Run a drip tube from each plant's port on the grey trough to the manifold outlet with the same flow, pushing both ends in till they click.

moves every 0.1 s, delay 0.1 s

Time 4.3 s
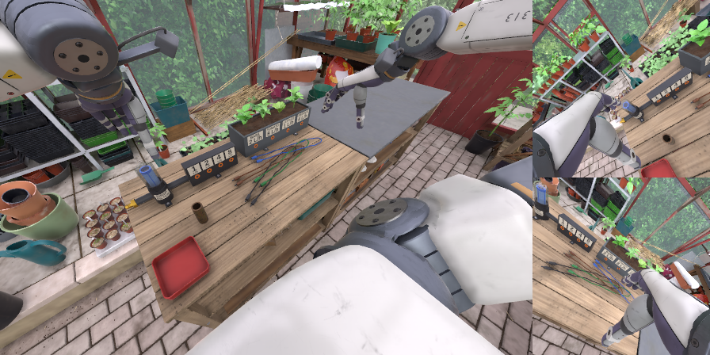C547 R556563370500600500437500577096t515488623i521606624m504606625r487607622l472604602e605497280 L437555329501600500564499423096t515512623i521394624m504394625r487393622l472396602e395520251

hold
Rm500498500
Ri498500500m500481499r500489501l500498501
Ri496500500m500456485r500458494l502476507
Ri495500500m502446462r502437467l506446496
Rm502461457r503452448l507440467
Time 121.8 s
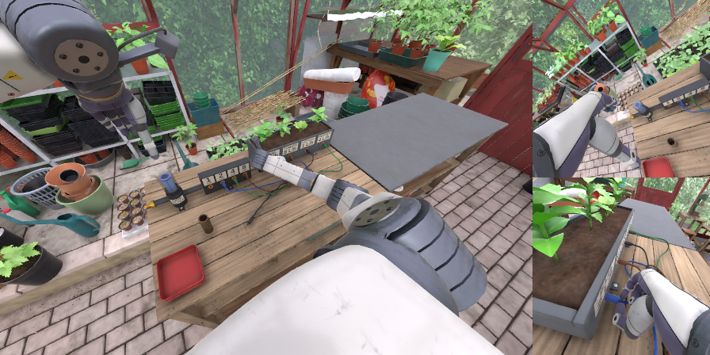C547 R511653408484590540592500538005t518533606i518561607m506543569r490541562l479540556e562608330 L437555329501600500564499423096t515512623i521394624m504394625r487393622l472396602e395520251

Rt500498500m500500504r500500502l500499502
Rm500500504r500500502
Rr500500502
Ri500499500
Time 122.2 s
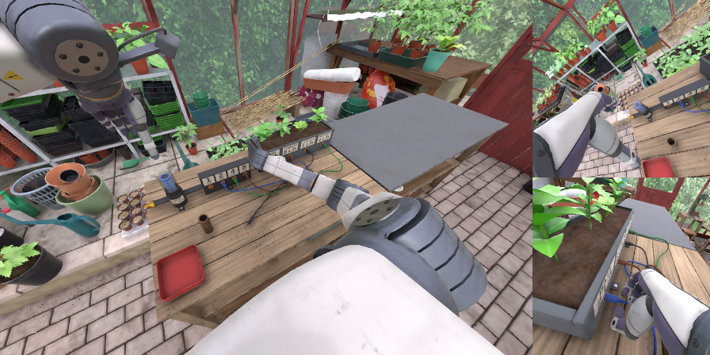C547 R511653408484590540592500538010t518529606i518565608m506543574r490541564l478539559e562608330 L437555329501600500564499423096t515512623i521394624m504394625r487393622l472396602e395520251

Rr500499501
Rr500499501
hold
Rt500501500i500499500
R501496498500495500500t500502500i500498499
R503489496500488500500t500505498i501494497m500500498r500500498l501500499
R505484492500482500500t500502499i500497499m500501500r500501500l501500500
R505484489500480500500t501505498i501495498m500500498r500500498l500501498
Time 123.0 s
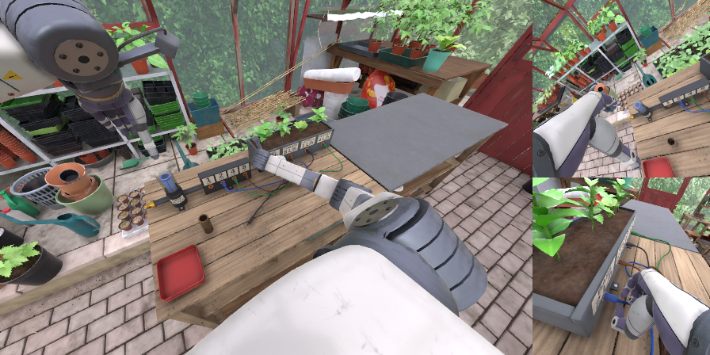C547 R511652407481590539590500544006t518532606i518562607m506543574r490540565l479539559e566607330 L437555329501600500564499423096t515512623i521394624m504394625r487393622l472396602e395520251

R504489486500479500500t500498502i500502502m500500501r500500501l500500501
R503494483500479500500
R503498480500480500500e535479494
R503499479500480500500r500500501
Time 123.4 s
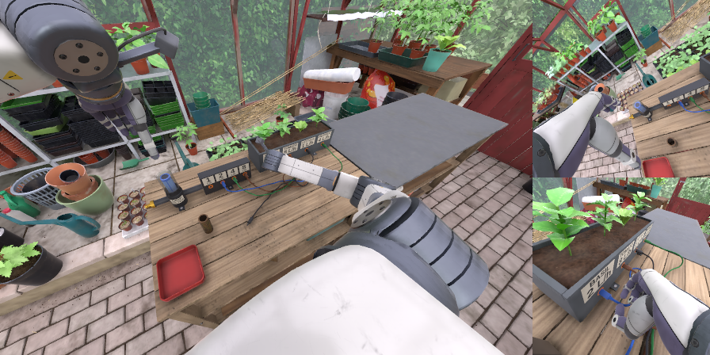C547 R513647401471590531572499570006t518532607i518562608m506543574r490540565l479539559e583600327 L437555329501600500564499423096t515512623i521394624m504394625r487393622l472396602e394520251

R503499478500480500500
R502499478500480500500
R501499479500480500500
R499499480499480500500
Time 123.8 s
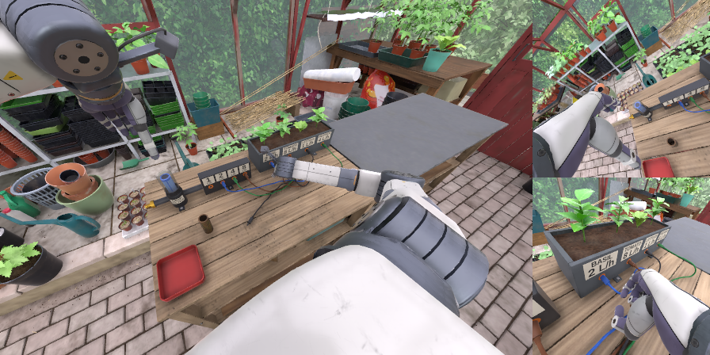C547 R513646392464590523551499586007t518531607i518562608m506543574r490540566l479539560e594590325 L437555329501600500564499423096t515512623i521394624m504394625r487393622l472396602e394520251

R497500481499480500500
R495500481500479500500
R494500480500479500500
R492500481500479500500
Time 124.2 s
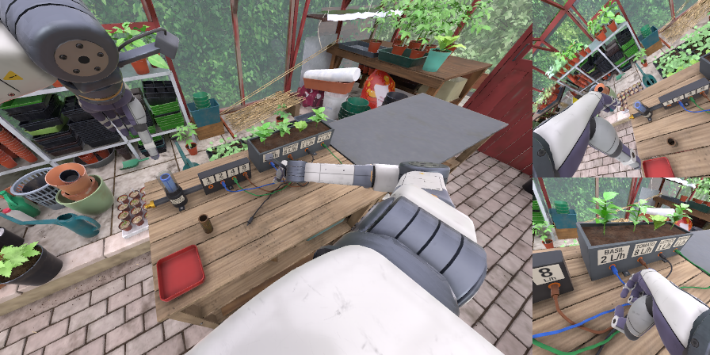C547 R512646385460591513529499596007t518531607i518562608m506543574r490540566l479539560e599582325 L437555329501600500564499423096t515512623i521394624m504394625r487393622l472396602e394520251

R490500482500480500500
R488501483500481500500
R487501483500480500500
R487501483500480500500
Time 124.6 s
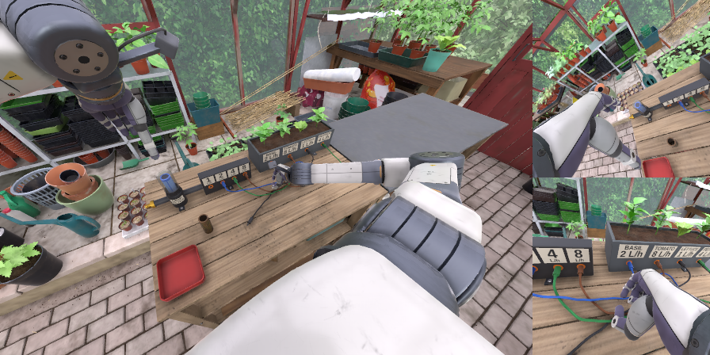C547 R508647377458591502502499600007t518531607i518562608m506543574r490540566l479539560e602575325 L437555329501600500564499423096t515512623i521394624m504394625r487393622l472396602e394520251

R487500483500480500500
R487501483499480500500
R486501483499480500500
R486501483500480500500
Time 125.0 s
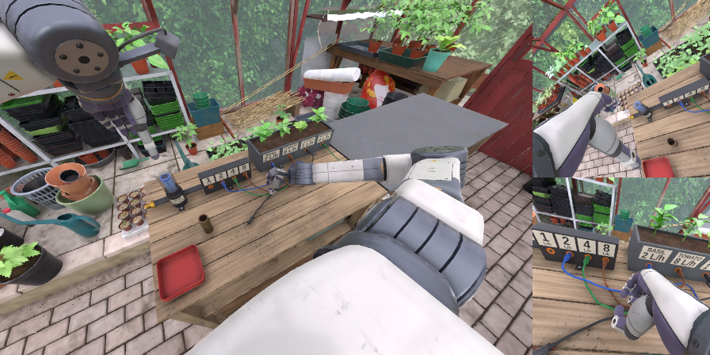C547 R503647370459591490475499597007t518531607i518562608m506543574r490540566l479539560e602573326 L437555329501600500564499423096t515512623i521394624m504394625r487393622l472396602e394520251

R487501483500480500500
R488502483500480500500
R489502483499480500500
R489503483500479500500
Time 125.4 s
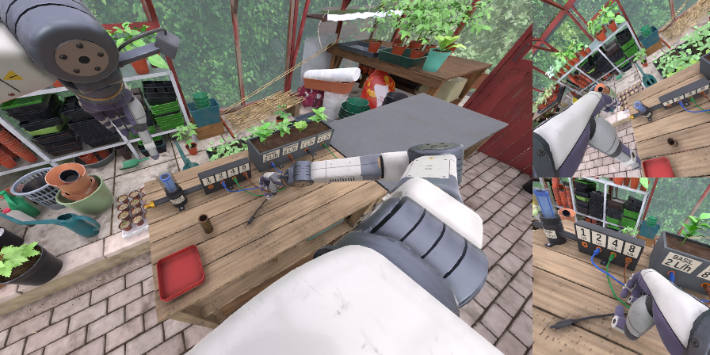C547 R498647363464591479449500586007t518531607i518562608m506543574r490540566l479539560e600572328 L437555329501600500564499423096t515512623i521394624m504394625r487393622l472396602e395520251

R489504483500479500500
R490506481500479500500
R491507480500480500500
R492508480500480500500
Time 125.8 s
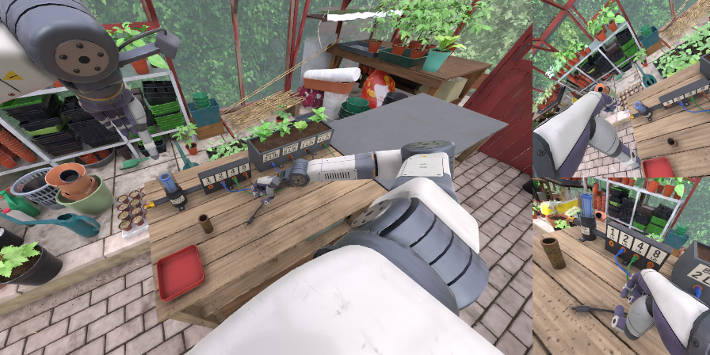C547 R494649356471591470428500569007t518531607i518562608m506543574r490540566l479539560e598573330 L437555329501600500564499423096t515512623i521394624m504394625r487393622l472396602e395520251

R493508481500480500500
R493509481500479500500
R494507486500484500500
hold
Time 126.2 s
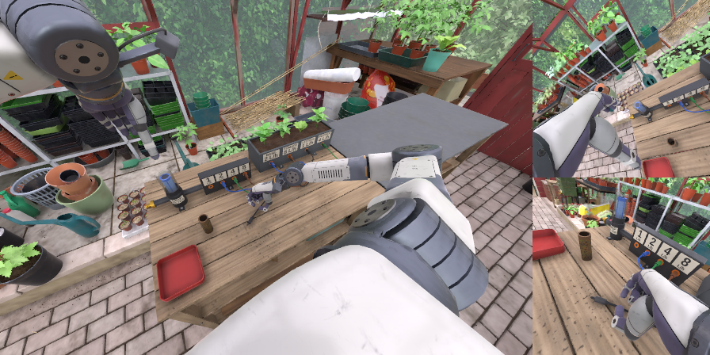C547 R491652348480591463412500548007t518531607i518562608m506543574r490540566l479539560e594577332 L437555329501600500564499423096t515512623i521394624m504394625r487393622l472396602e394520251

hold
R501500499
hold
R499502499
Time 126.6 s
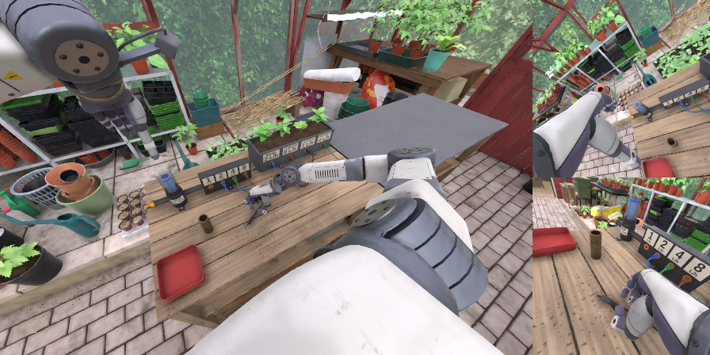C547 R491653346483591462409500541007t518531607i518562608m506543574r490540566l479539560e593579332 L437555329501600500564499423096t515512623i521394624m504394625r487393622l472396602e395520251

R495508497500502500500
R491515494500504500500e494509501
R491520493500504500500e493511501
R492520494500504501500
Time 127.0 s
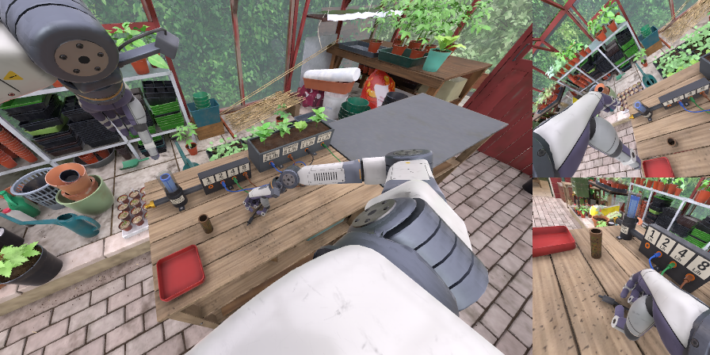C547 R489656345482591462410500543007t518531607i518562608m506543574r490540566l479539560e592580332 L437555329501600500564499423096t515512623i521394624m504394625r487393622l472396602e394520251

R495518497
R498514498
R500508500
hold
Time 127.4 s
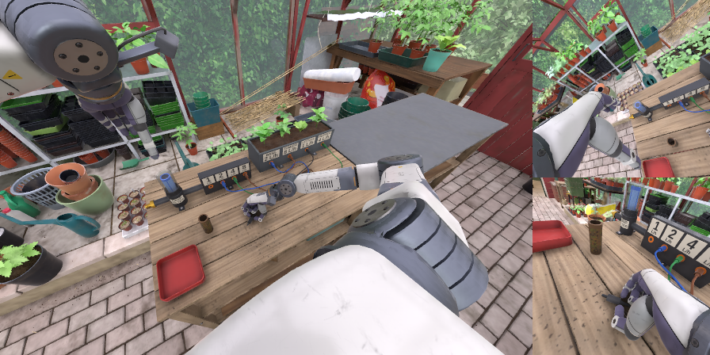C547 R487663343480591463411499546007t518531607i518562608m506543574r490540566l479539560e590585332 L437555329501600500564499423096t515512623i521394624m504394625r487393622l472396602e395520251

Rt499500500i499501500
Rt499505500i500495500
hold
Ri501495500
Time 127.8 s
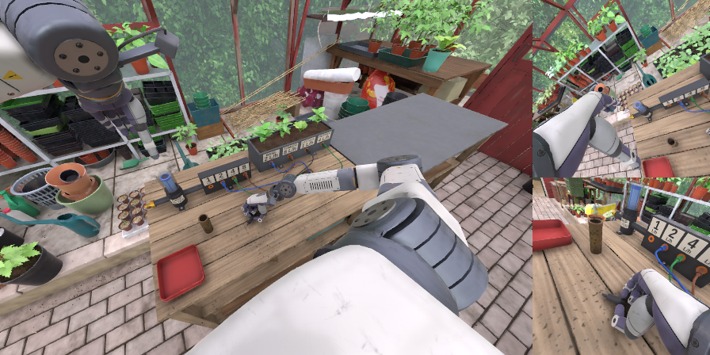C547 R487663344480591463411499546004t518534606i518560608m506543574r490540566l479539560e590585332 L437555329501600500564500423096t515512623i521394624m504394625r487393622l472396602e394520251

Rt500498500i500499500
Rt500501499i501497498m500500499r500500499l500500499
Rt500505497i501493496m500500497r500500497l501500497
Rt501509496i502491495
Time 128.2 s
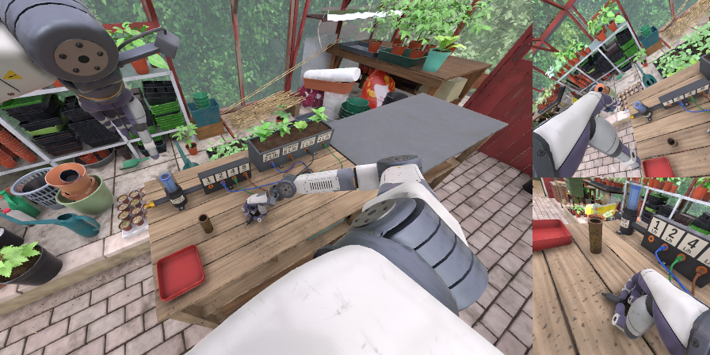C547 R487663343480591463411499546000t518535605i519556607m506543572r490540565l479539558e590585332 L437555329501600500564499423096t515512623i521394624m504394625r487393622l472396602e395520251

Rt500509496i501491496m500500497r500500497l501501497
Rt500509496m500500497r500500497l501500497
Ri501492497m500500497r500500497l500500498
Rt500509496m500500497r500500497l500500498
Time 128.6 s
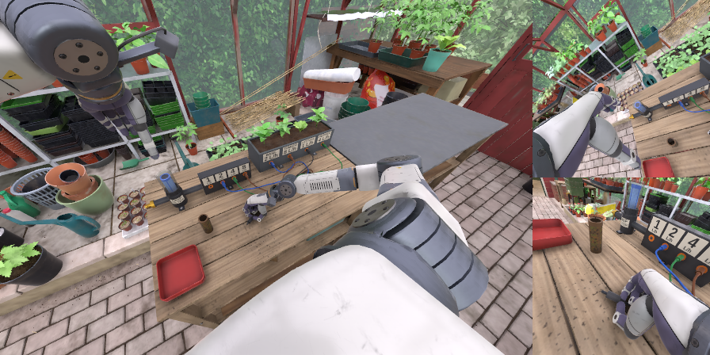C547 R487663343480591463411499546000t519537605i519554606m507544569r490540561l479539555e590585332 L437555329501600500564499423096t515512623i521394624m504394625r487393622l472396602e394520251

Rm500500497r500501497l500500498
R500495500i502491496m500500497l500501498
R499486500
R497480502500504500500i501492496m500501498r500501498l500501499
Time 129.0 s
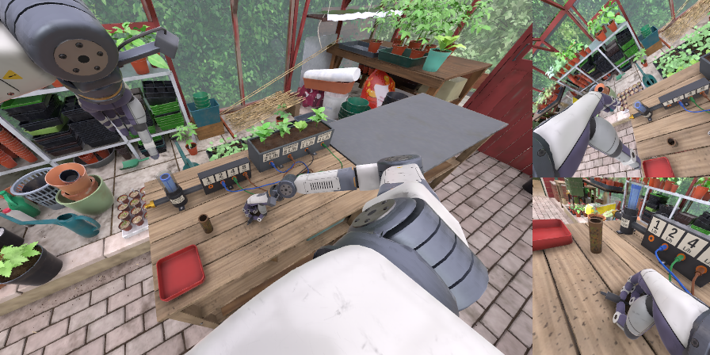C547 R487661343480591463411500546000t518537605i522553607m507544565r490541558l479540552e590584332 L437555329501600500564499423096t515512623i521394624m504394625r487393622l472396602e395520251

R494481503500511499500t501505498i498496498m500501498l500501499
R492484503499517500500t501504499l500501499
R491485503499520500500i499496498m500501499r499501499l500501499
R490486504500521500500t501505498
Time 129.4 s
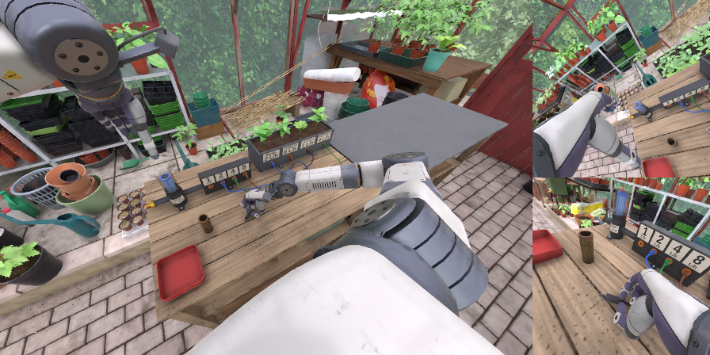C547 R484654345474590467422500562000t517537606i520554608m507545563r490542556l478541551e592583331 L437555329501600500564499423096t515512623i521394624m504394625r487393622l472396602e395520251

R489488504500521500500r499501499
R487489504500521500500t501506497i500495497
R486490504500521500500t502507497i501493497r500501500
R485492504500521500500t502508496i502493496
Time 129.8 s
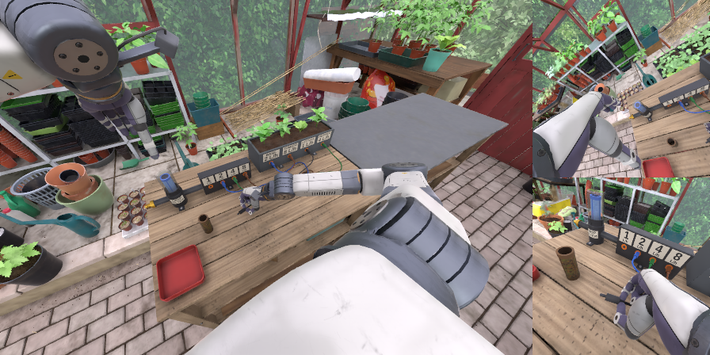C547 R479650347466591475442500582000t517537606i519554607m507545563r490543556l478542551e591590327 L437555329501600500564499423096t515512623i521394624m504394625r487393622l472396602e394520251

R486494504500522500500t502510495i502492495
R486496502500521500500t502511495i501491495
R485497502500521500500i500490494
R484498501500520500500
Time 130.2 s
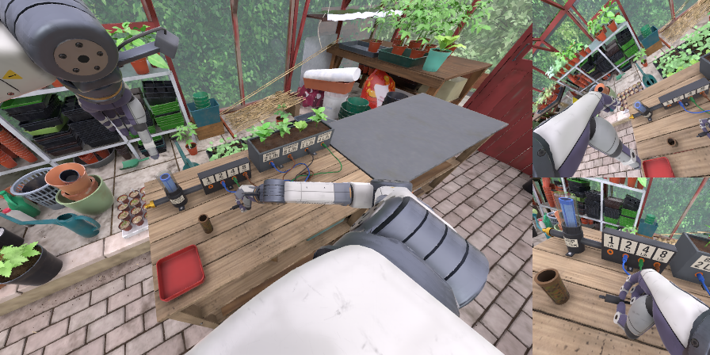C547 R474648348460590484464500593000t517538606i520554607m507545563r490543556l478542551e587599324 L437555329501600500564499423096t515512623i521394624m504394625r487393622l472396602e394520251

R482499501500520500500t502511494
R482500501500521500500e465531490
R482501501500521499500e461529490
R482501501500521499500e459527489
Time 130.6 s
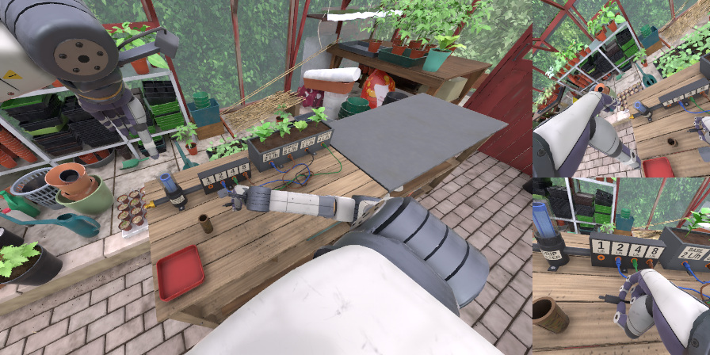C547 R468647350457590496492500600000t517538606i521554608m507545563r490543556l478542551e576612320 L437555329501600500564499423096t515512623i521394624m504394625r487393622l472396602e394520251

R482501501500520499500e458524488
R483502501500521500500e458520489
R483502502500521500500
R484503503500521499500
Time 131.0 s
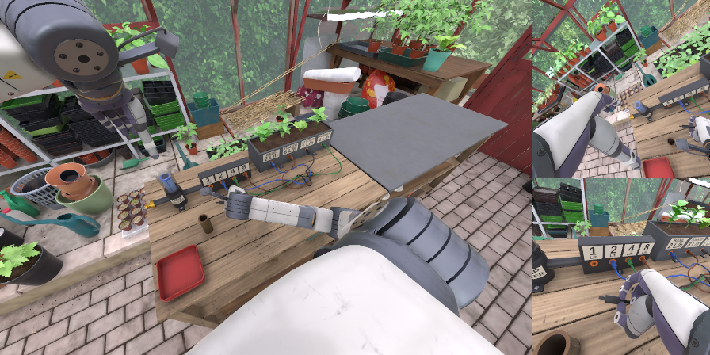C547 R462648351458590508520500598000t517538606i521554608m507545563r490543556l478542551e560621315 L437555329501600500564499423096t515512623i521394624m504394625r487393622l472396602e395520251

R485503504500520499500
R485503504500520499500
R484503506500520500500
R484504508500521500500
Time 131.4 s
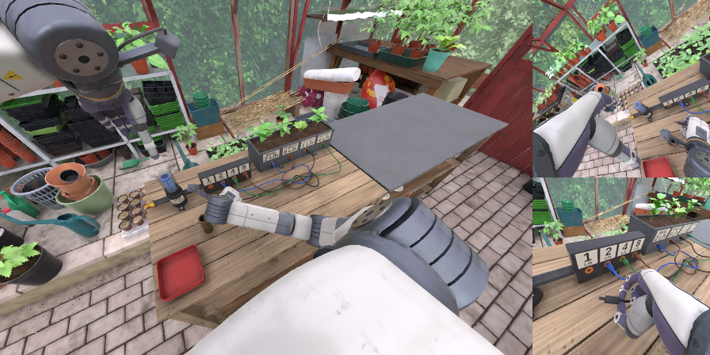C547 R456649353462590519546500589000t517538606i521554608m507545563r490543556l478542551e545626311 L437555329500600500564499423096t515512623i521394624m504394625r487393622l472396602e394520251

R485506509500521499500
R486507510500520499500e461497496
R488507511500520500500e464495497
R489507512500521500500e464493497
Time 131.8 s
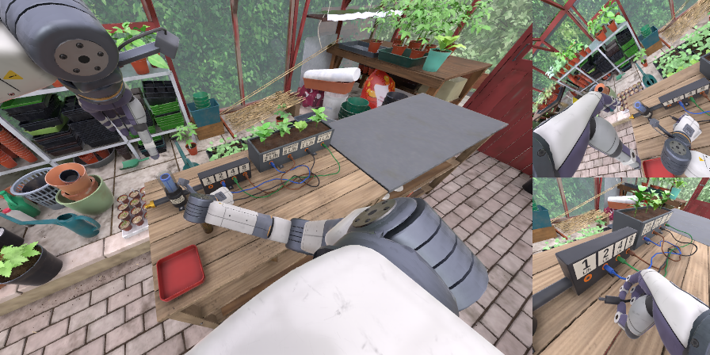C547 R451651358469591529569500572000t517538605i521554608m507545563r490543556l478542551e529627308 L437555329501600500564499423096t515512623i521394624m504394625r487393622l472396602e395520251

R490507512500521500500
R489507512500521500500
R489507511500520500500
R492505508500515500500
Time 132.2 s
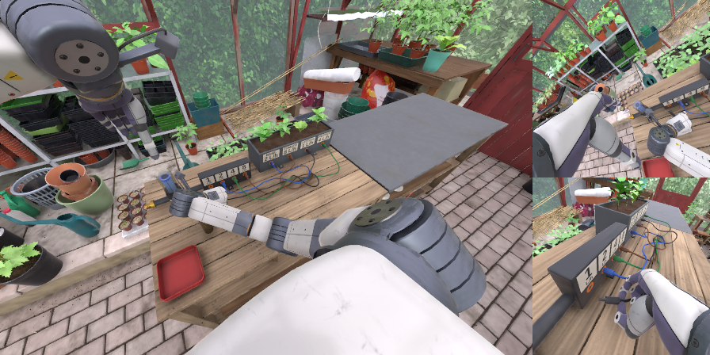C547 R447654363478590537587501550000t516538605i521554608m507545563r490543556l478542551e515624307 L437555329500600500564500423096t515512623i521394624m504394625r487393622l472396602e394520251

R496503504500508500500
Rt503508496i500491495
Rt502505498i499494497
R500499500t502504499i498495498
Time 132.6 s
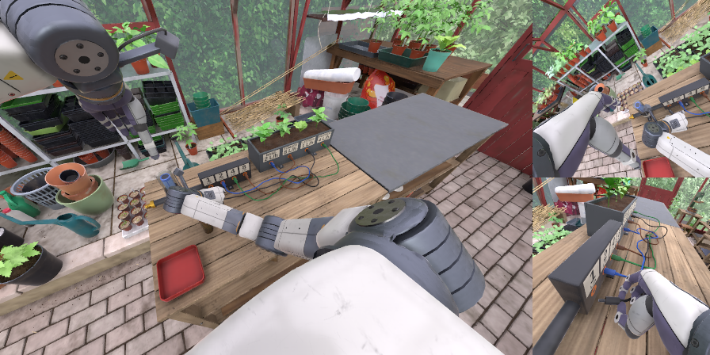C547 R446655364482590539591501541000t516538605i522554608m507545563r490543556l478542551e507621306 L437555329501600500564499423096t515512623i521394624m504394625r487393622l472396602e394520251

Rt502504498
hold
R500501501500501500500
R501502505501506500500
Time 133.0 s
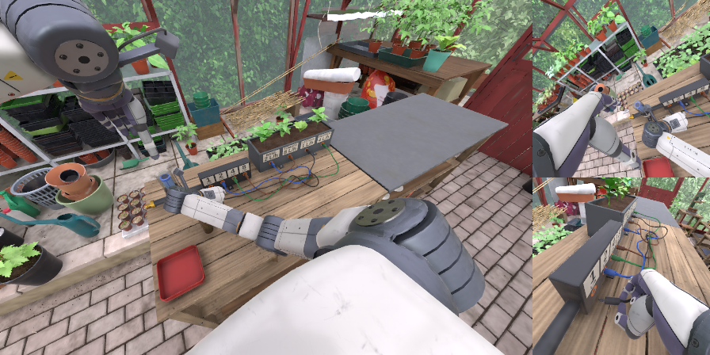C547 R446655364482590539591501541000t516537606i519554608m507545563r490543556l478542551e508621306 L437555329501600500564499423096t515512623i521394624m504394625r487393622l472396602e395520251

R501503509502510500500
R499502511502511500500e487490506
R498501510502508500500e490489509
R496498506e493491509
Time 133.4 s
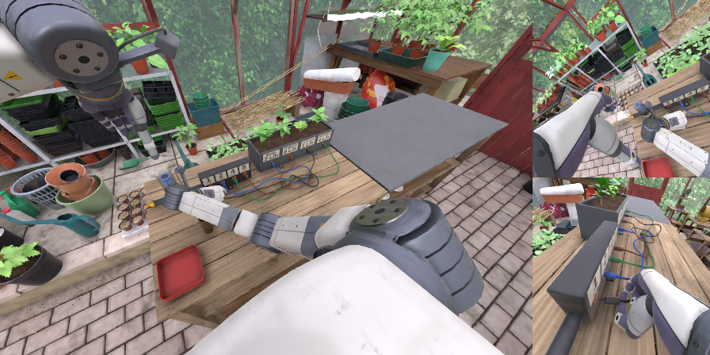C547 R446656368487590542595500530000t516537606i519554608m507545563r490543556l478542551e504619307 L437555329501600500564499423096t515512623i521394624m504394625r487393622l472396602e395520251

R495496503e495492507
R493494501e495493507
R492494503t503507497i502493496e494492507
R493496506e494493506
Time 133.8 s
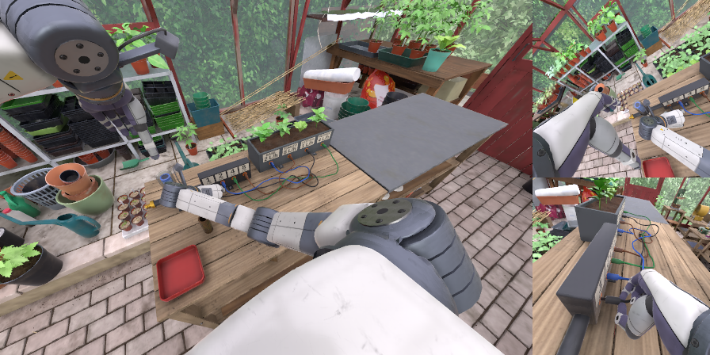C547 R444655369488589543596500528000t515538606i519554608m507545563r490543556l478542551e502616310 L437555329500600500564500423096t515512623i521394624m504394625r487393622l472396602e394520251

R493497509t504508497i502491495e493492505
R493498510t504509496i501490494e493491506
R491498511t504509495i500488493e493490508
R488498513t503509495e491488509
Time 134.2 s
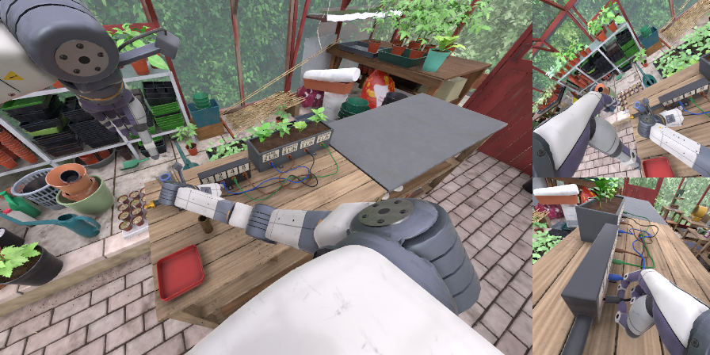C547 R444655370489590543596499527000t516540605i525555608m507545563r490543556l478542551e500614313 L436555330500600500564500423096t515512623i521394624m504394625r487393622l472396602e394521252

R486498513e490488508
R488499512e492490506
hold
hold
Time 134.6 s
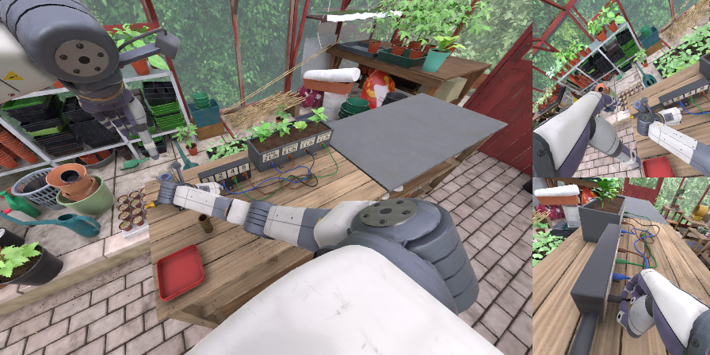C547 R442655372489589543596499527000t513541604i519556608m507545563r490543556l478542551e499612315 L437555330500600500564500423096t515512623i521394624m504394625r487393622l472396602e394521252

hold
R493498508
R495498506
R497499503
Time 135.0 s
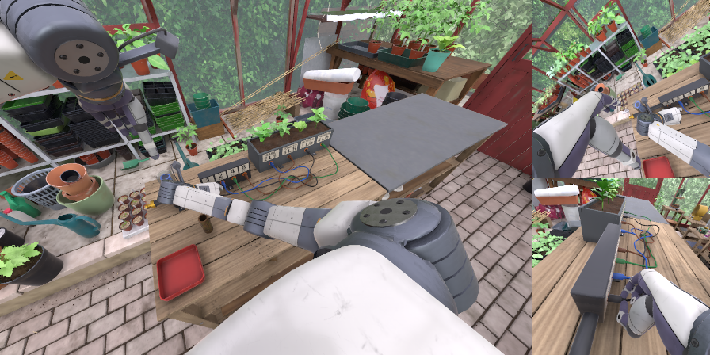C547 R442655372488589543596499527000t513541604i519556608m507545563r490543556l478542551e498612315 L436555330500600500564500423096t515512623i521394624m504394625r487393622l472396602e394521252

R499499500
R500500498
R500500498
hold
